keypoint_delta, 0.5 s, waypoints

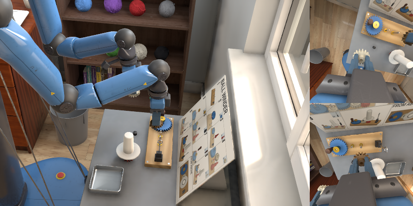R 60 975 1038, 2 100 0, 1 0 -100, 21. L -34 955 1189, 14 99 -4, 4 -4 -100, 21. Base. Camera 1124, 4 65 76, 100 -6 0

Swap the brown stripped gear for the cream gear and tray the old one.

R400478359514500473514499515 L619567397471504530469500489 B500500500
